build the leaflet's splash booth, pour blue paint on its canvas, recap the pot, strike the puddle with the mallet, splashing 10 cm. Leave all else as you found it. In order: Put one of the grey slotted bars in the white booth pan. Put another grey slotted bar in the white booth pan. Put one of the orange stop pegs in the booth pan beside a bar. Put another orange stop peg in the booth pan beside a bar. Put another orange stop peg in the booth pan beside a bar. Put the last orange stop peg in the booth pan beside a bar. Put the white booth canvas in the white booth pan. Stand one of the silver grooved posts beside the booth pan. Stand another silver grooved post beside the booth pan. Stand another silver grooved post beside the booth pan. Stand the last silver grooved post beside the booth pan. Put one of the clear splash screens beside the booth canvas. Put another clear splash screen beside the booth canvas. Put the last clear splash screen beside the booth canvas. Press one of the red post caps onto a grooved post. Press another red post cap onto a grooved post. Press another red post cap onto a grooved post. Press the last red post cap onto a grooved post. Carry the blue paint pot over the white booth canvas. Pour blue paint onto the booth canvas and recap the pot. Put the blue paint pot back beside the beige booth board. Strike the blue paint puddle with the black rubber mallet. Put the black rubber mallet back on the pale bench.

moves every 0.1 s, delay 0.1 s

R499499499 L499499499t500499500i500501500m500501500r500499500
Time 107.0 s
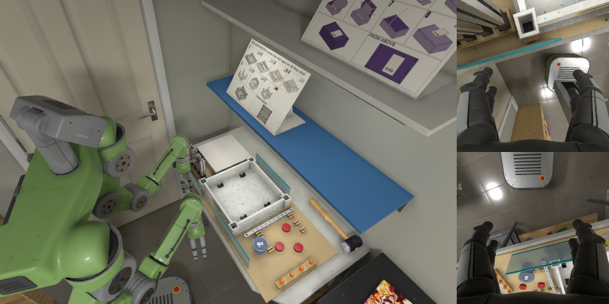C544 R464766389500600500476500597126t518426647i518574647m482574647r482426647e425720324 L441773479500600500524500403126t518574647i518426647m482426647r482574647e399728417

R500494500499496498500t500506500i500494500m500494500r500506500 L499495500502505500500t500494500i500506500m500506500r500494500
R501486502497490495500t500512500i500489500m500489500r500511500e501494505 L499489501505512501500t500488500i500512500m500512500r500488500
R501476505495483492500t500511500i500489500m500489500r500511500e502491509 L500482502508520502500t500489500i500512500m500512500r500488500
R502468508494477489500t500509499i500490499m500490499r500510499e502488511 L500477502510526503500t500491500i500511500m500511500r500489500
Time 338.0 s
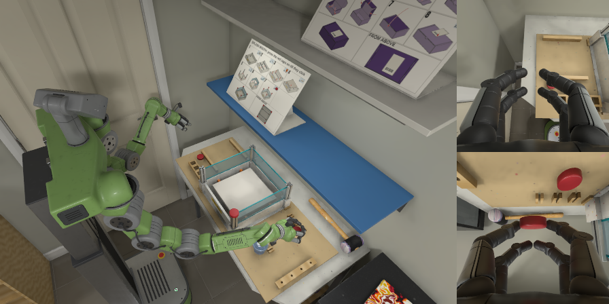C544 R576776411572556542449501586038t518474647i518528647m482507641r482493641e456755380 L435751564555577533551500414018t518517647i518483647m482483646r482517646e371740483

R484467541500493500500t500524491i500465486m500489494r500511494
R483469542500493500500
R482471543500492501500i500466486r500510495
R482472543500492501500t500520492i500470489m500494497r500506497
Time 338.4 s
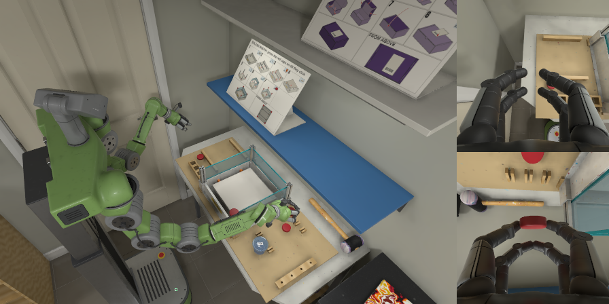C544 R570762429567556548440502580037t518475646i518528647m482505640r482494640e456752385 L435751564555577533551500414018t518517647i518483647m482483646r482517646e371740483

R481476544500492501500t500522491i500468487m500492496r500508496
R481479545500492501500t500516495i500476492m500499500r500500501
R481481547500493502500t500510497i500483495m500506502r500494502
R482483547500494502500r500494502
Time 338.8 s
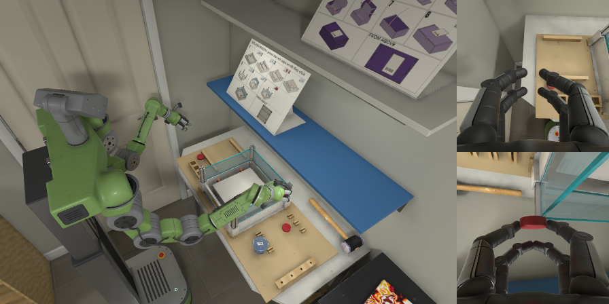C544 R562752448561557555432502573037t518475646i518528647m482506640r482494641e457748392 L435751564555577533551500414018t518517647i518483647m482483646r482517646e371740483

R482485548501494501500t500511497
R483489549501494500500
R484492550501495500500
R484494551501496500500
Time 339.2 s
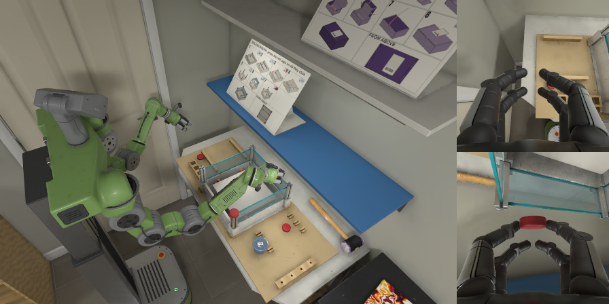C544 R554746469555558560426500567038t518474647i518528647m482511642r482488642e458744400 L435751564555577533551500414018t518517647i518483647m482483646r482517646e371740483

R483497550500497500500t500513496i500482495m500498500r500502499
R482499550500497500500t500516495i500478493m500495498r500505498
R482501549501497500500t500518494i500475492m500492497r500508497
R481504549t500520493i500472490m500491496r500509496
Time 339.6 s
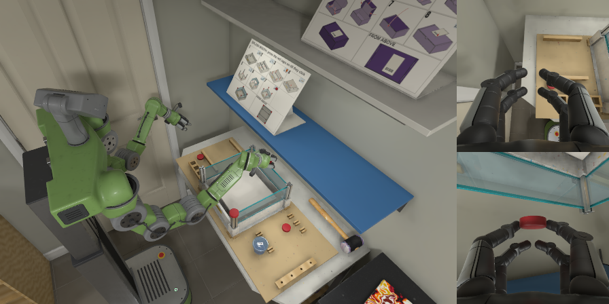C544 R548745492551558563422500563038t518474646i518528647m482510642r482490642e458740411 L435751564555577533551500414018t518517647i518483647m482483646r482517646e371741483

R480506548501499499500t500522492i500469488m500491496r500510496
R479508548501499499500t500524491i500466486m500489495r500511495
R479509547
R480510545
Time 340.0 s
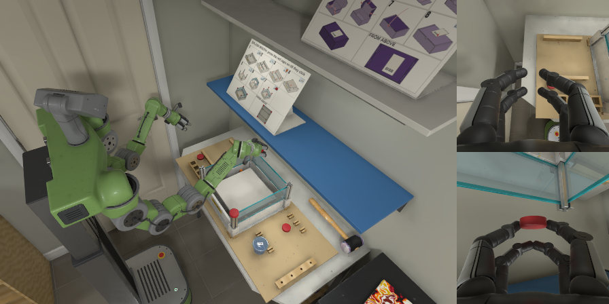C544 R539747513550557565421500561037t518475646i518528646m482506640r482494640e456736421 L435751564555577533551500414018t518517647i518483647m482483646r482517646e371741483

R483511536
R487511524501500500500
R493507511
Rt500520493i500470489m500494497r500506497
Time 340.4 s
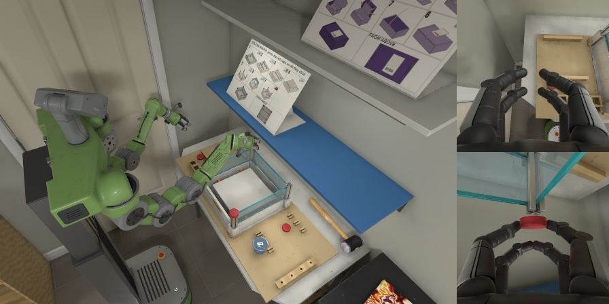C544 R532752530550557565421500561037t518475646i518528646m482505640r482494640e453732430 L435751565555577533551500414018t518517647i518483647m482483646r482517646e371741483

Rt500513496i500479494m500503501r500497501
Rt500510497i500484496m500507503r500494503
Rt500511497m500506502r500495502
Ri500483495
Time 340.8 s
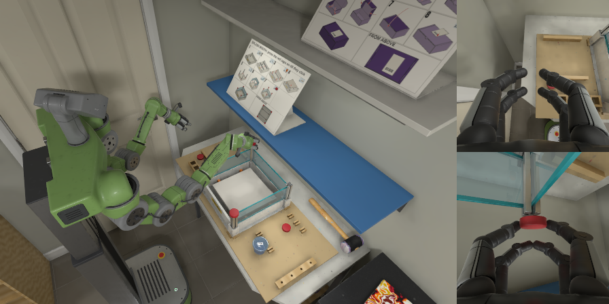C544 R532753531550557566421499561038t518474646i518528647m482508641r482492642e453732430 L435751564555577533551500414018t518517647i518483647m482483646r482517646e371740483

Rm500501500
R500498498
hold
hold
